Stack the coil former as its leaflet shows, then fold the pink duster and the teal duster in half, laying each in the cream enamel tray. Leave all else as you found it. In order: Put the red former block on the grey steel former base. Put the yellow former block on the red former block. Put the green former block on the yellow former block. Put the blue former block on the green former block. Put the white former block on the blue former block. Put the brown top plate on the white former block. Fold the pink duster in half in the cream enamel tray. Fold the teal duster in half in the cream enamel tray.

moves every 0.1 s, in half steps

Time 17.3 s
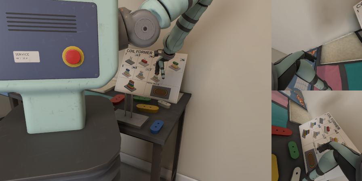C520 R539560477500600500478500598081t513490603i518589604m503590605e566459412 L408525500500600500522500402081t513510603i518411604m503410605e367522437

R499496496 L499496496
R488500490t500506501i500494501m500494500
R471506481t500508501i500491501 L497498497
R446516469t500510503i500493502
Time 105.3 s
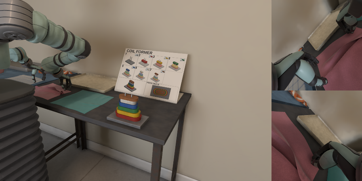C520 R396599518500600499547501588001t513534603i518547604m503549605e442527458 L350588529500600500453500412048t512491605i518431605m504431605e265540496

R500506497i500502501
hold
Ri500503501
Ri500503501
Ri500504501
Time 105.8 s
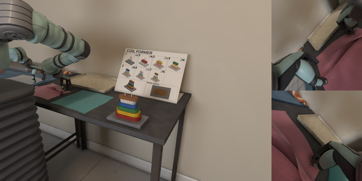C520 R396600518500600500547500588004t513531604i517547605m503549605e442528458 L350588529500600500453500412048t512491605i518431605m504431605e265540496

R503500503t500497501
R508500514i501505501m500501501e494494506
R512500524e493494507
R518502533e491498505
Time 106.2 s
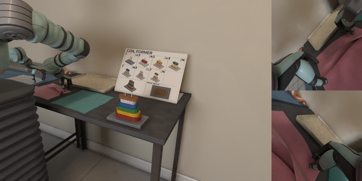C520 R397600521500600499547501588014t511523606i518550605m503549605e441526459 L349588529500600500453501412048t512491605i518431605m504431605e265541496

R520502539t502506498m500501500e489498505
R523502542t503511498i500499500e486498505
R520496536t503514497i499498500
R515482527t503515497
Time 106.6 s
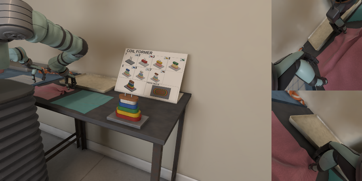C520 R401600529500600499547501588012t512526605i518551606m503550605e439526461 L350588529500600500453500412048t512491605i518431605m504431605e265541496

R503460506t501501499i500505500m500506500
R487438471t500493500
R472440438503500500500i500505500e528470498
R464464418t499489501i500507500m500507500e520482498
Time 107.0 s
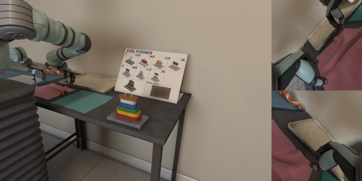C520 R398589525500600500547500588017t513526604i518555606m503555605e443520461 L350588529500600500453500412048t512491605i518431605m504431605e265540496

R462484420t499489501i500509500m500509500
R466494430
R477496450t500495500
R489498474
